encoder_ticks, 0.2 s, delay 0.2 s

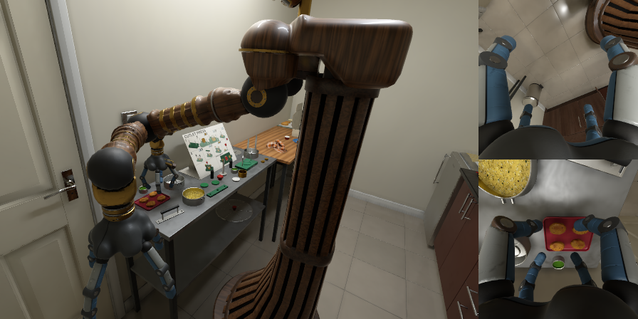R joints 24 67 -101 91 66 -80 39, 643 -2 92, 0 0 -100, 85 53 0, 89, tips 0 -54 179, 55 0 179, 0 55 179, -55 0 179. L joints -6 70 99 133 -70 -97 -37, 289 588 239, 0 0 -100, 0 -100 0, 195, tips 0 110 179, 110 0 179, 0 -110 179, -110 0 179. Torso joints 505. Base. Camera -58 900 731, 27 -88 -40, -94 -32 6
2326,2814,899,3086,2803,1135,2493,89,0,-54,179,55,0,179,0,55,179,-55,0,179,1977,2847,3171,3564,1257,940,1625,195,0,110,179,110,0,179,0,-110,179,-110,0,179,505,0,0,2048

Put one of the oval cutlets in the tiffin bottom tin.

2325,2809,896,3080,2799,1140,2485,50,0,-33,179,33,0,179,0,35,179,-35,0,179,1977,2847,3171,3564,1257,940,1625,195,0,110,179,110,0,179,0,-110,179,-110,0,179,505,0,0,2048
